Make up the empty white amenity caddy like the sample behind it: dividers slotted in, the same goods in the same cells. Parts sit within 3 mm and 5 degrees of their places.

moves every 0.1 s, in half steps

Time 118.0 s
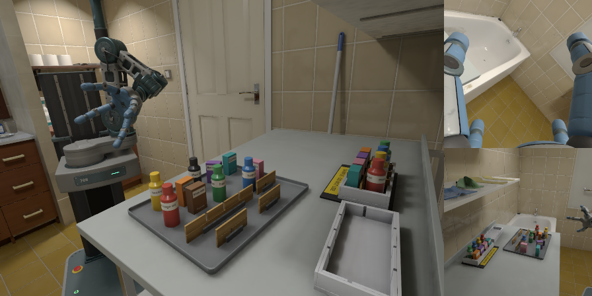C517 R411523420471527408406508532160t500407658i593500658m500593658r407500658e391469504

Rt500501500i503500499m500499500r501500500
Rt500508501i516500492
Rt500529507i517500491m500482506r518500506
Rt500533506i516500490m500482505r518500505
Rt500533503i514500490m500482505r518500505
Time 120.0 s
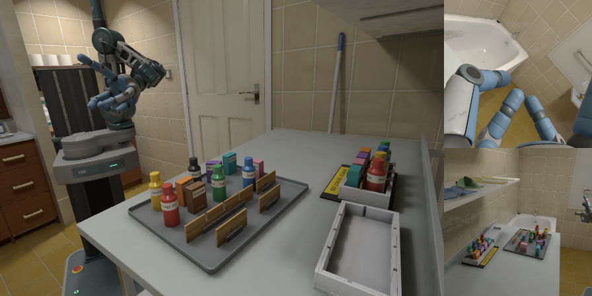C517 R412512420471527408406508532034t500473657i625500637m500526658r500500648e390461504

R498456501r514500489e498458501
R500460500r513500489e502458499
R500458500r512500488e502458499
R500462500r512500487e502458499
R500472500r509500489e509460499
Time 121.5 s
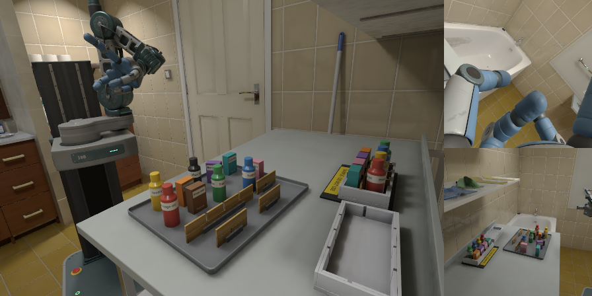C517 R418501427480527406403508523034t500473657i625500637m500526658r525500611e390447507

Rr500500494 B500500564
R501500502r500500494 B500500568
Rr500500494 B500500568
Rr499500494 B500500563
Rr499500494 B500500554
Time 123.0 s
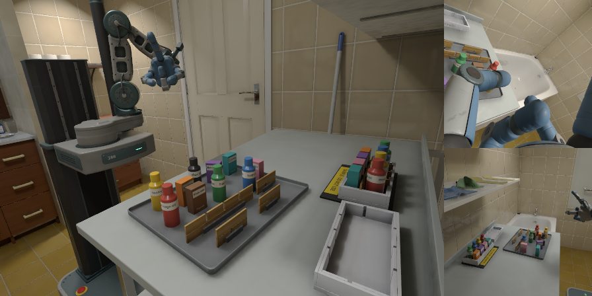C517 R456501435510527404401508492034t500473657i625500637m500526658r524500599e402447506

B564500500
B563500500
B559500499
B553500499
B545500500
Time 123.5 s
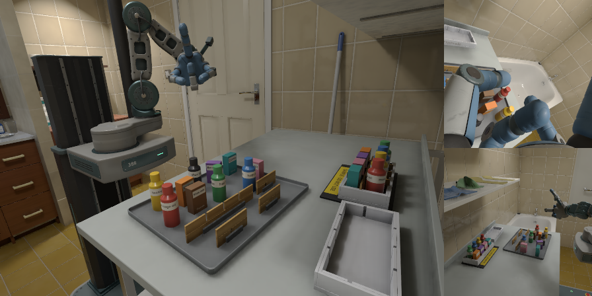C517 R482501415509527404401508492034t500473657i625500637m500526658r524500599e428447486

B536500500
B524500500
B512500500
hold
hold
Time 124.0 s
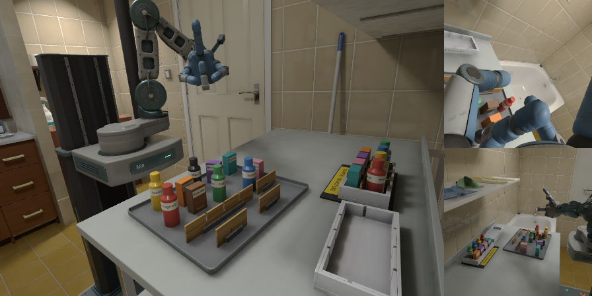C517 R489501410509527404401508493034t500473657i625500637m500526658r524500599e437447479

hold
hold
R516508499511500503500
R533518503524498508500
R549544502535490514500e499500491
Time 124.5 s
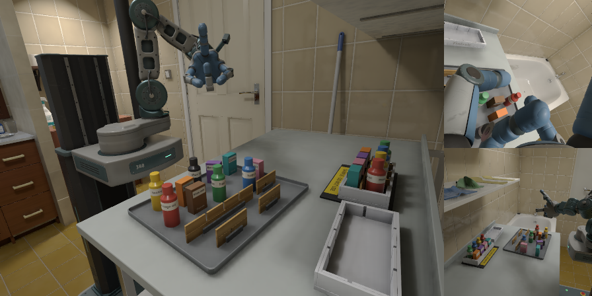C517 R493504410509539408400505492034t500473657i625500636m500526658r524500599e437447477

R556570503541482517500e501500490
R557582504543474520500
R559586503543466520500
R556586503541458519500
R554584504538452519500
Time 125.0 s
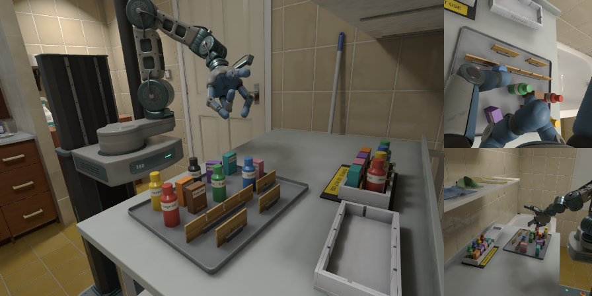C517 R509527412522571433407494464034t500473657i625500636m500526658r524500599e438447473

R553582502536448515500e514500484
R550580501532448510500e530500488
R542568502525454506500e537500484
R532554501518464503500e537502479
R517532501512480500500
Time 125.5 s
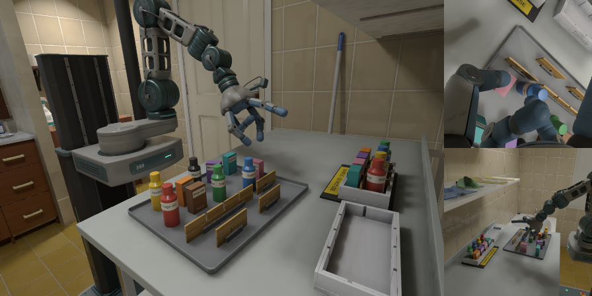C517 R520545412535585462428499431034t500473657i625500636m500526658r524500599e447447468

hold
R498502501
hold
hold
hold
R499524498
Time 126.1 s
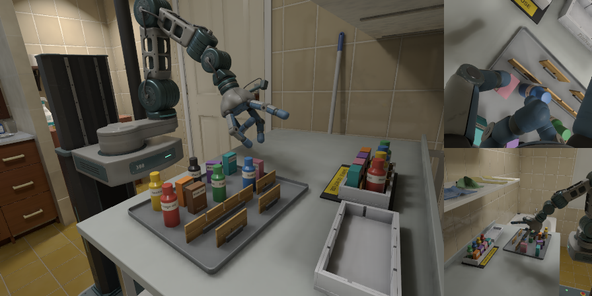C517 R521546413536586463429500430034t500473657i625500636m500526658r524500599e447447467

R498548497500498500500
R500562496
R498560497e538518486
R497548499e528518492
R497530502e520510490
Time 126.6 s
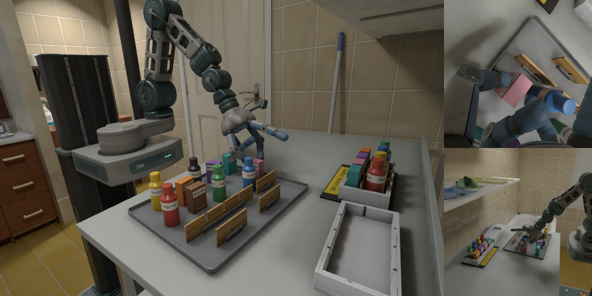C517 R520560412536586464429500429034t500473657i625500636m500526658r524500599e456450462

R499514498
hold
R498500501
hold
hold
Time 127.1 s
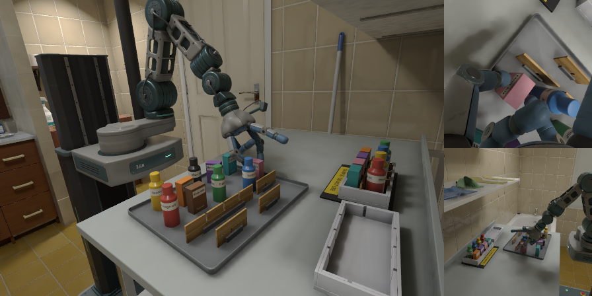C517 R520561412537586464429500429034t500473657i625500636m500526658r524500599e458450461

hold
Rt500504500m500497500
hold
Rt500505500
Rt500504500m500497500
hold
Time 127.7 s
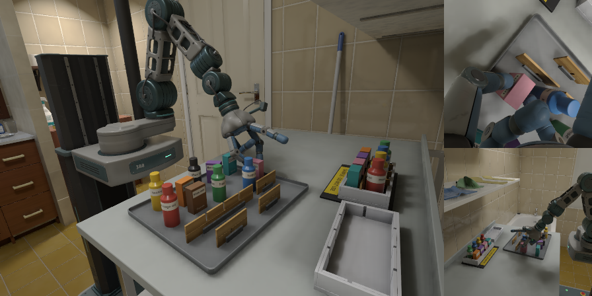C517 R520561412537586464429500429025t500479658i625500636m500523658r524500599e458450461

Rm500497500
Rm500497500
Rm500497500
hold
Rm500497500
Rt500501499
Rm500496499
R500496500t500502499m500495498
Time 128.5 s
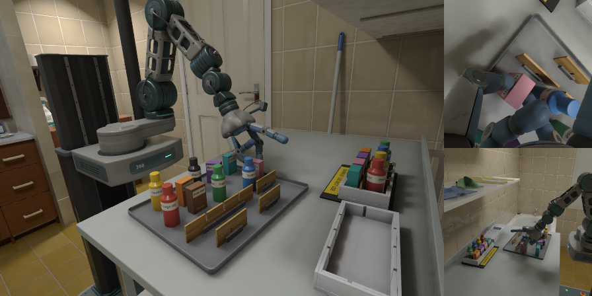C517 R520561412537586463429500429021t500479657i625500636m500520659r524500599e458450461

R501478502t500503499m500494497
R506458510
R522454536
R541466562
R552496579
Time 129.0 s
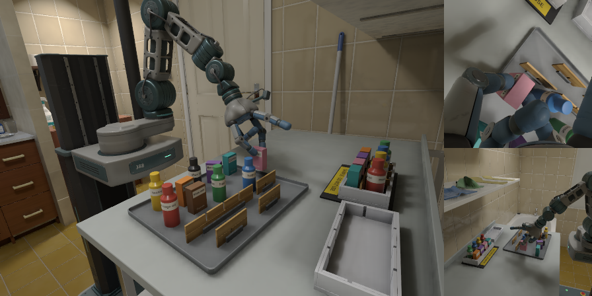C517 R525553419537586464429500429020t500479658i625500636m500519658r524500599e453449467

R552524583499502503500
R545534571
R534532554
R517518527
R505506508
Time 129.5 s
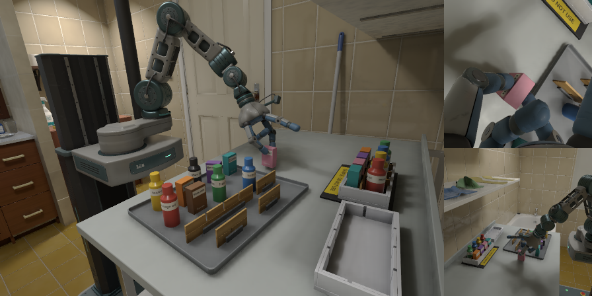C517 R535559435535586463428499430020t500479658i625500636m500519658r524500599e463453472

hold
hold
R499504498501498497500
R498508497
R498512497
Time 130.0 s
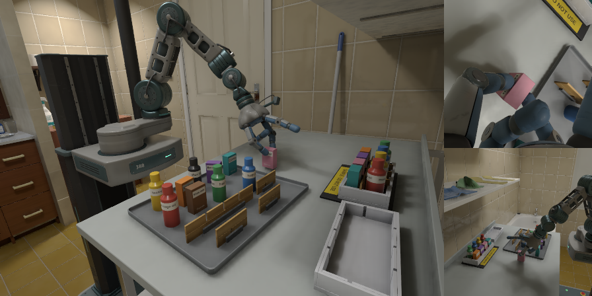C517 R535561435537586463429500429020t500479658i625500636m500519658r524500599e463453471

R499512498499500498500
R500510500
hold
R500502500
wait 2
Rt500496499m500503500
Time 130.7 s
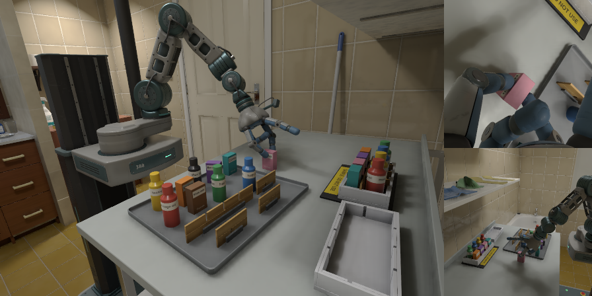C517 R535562435537585463429500429020t500479658i625500636m500519658r524500599e464454471

hold
hold
Rt500495500m500503500
Rt500497501
Rt500499501m500503500
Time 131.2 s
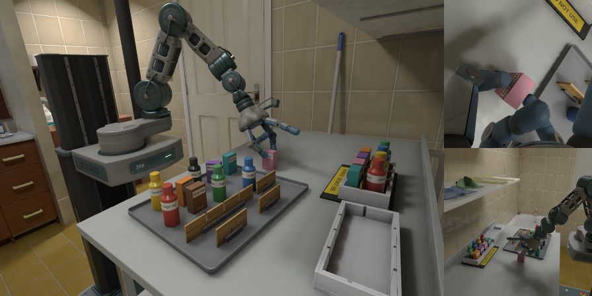C517 R535562435537585463429500429031t500473657i625500636m500523658r524500599e464454471

Rm500503500
Rm500503500
hold
hold
R500464500
R497428495499498503500
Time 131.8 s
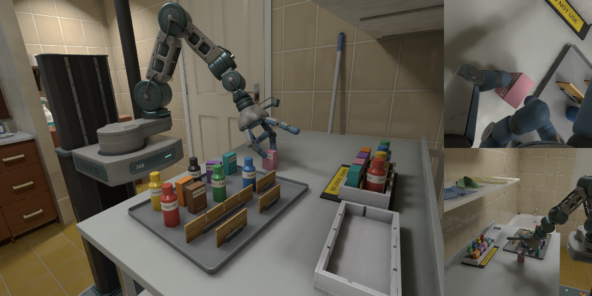C517 R535560435537585463429500429033t500474658i625500636m500526658r524500599e463453472

R487412475499488510500
R476420451497476518500
R465446425497462525500
R455472410497452533500
R451490403498446534500
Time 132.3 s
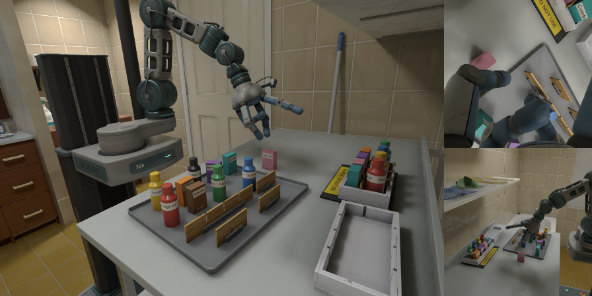C517 R529544423532589469446490416033t500474658i625500636m500526658r524500599e451448467

R452496405499444532500
R451498406499442529500
R452500408499440529500
R454500408501440528500
R454500408504440526500e531508440
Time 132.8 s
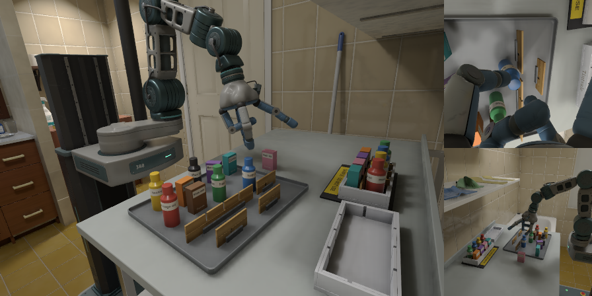C517 R514543397517597482506481402033t500474658i625500636m500526658r524500599e456447453

R453500409505440523500
R451502410507440522500
R453506407508440521500
R454516408509440518500
R462540425508448514500
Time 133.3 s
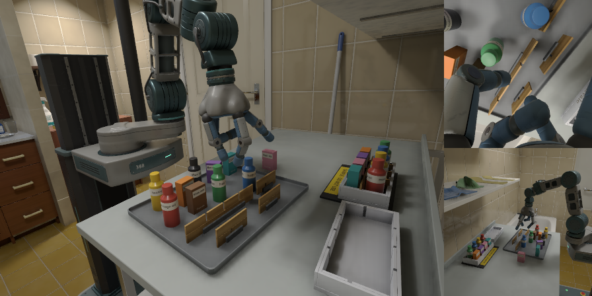C517 R501544373505600496560494420033t500474658i625500636m500526658r524500599e463451432

R469566444507462512500
R484576467504480507500
R496568490501492502500
R499540503
hold
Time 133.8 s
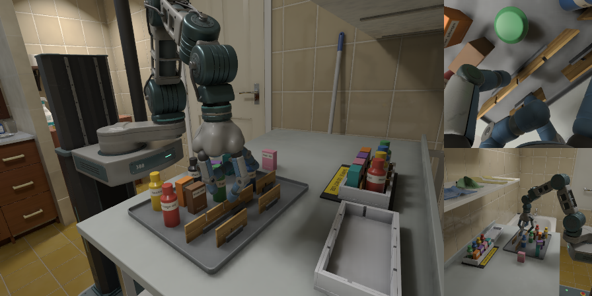C517 R497560365500600501574500432033t500474658i625500636m500526658r524500599e468456418

hold
hold
Rt500505500m500497500
hold
Rt500505500
